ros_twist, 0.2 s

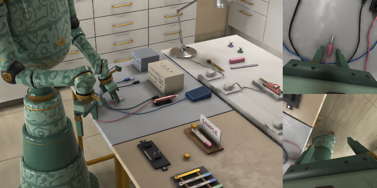R 357 -205 159, 0 0 -100, 0 -100 0, 110. L 275 216 20, 21 25 -94, 78 -63 0, 40. Base. Camera 1019 -1300 1044, -32 80 -51, 93 37 -1

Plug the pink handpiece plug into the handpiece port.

right_twist: {linear: {x: 0.000, y: 0.000, z: 0.000}, angular: {x: 0.00, y: 0.00, z: 0.00}}
right_gripper: {position: 0.110}
left_twist: {linear: {x: 0.001, y: 0.001, z: -0.016}, angular: {x: 0.00, y: 0.00, z: 0.00}}
left_gripper: {position: 0.040}
cmd_vel: {linear: {x: 0.000, y: 0.000}, angular: {z: 0.00}}
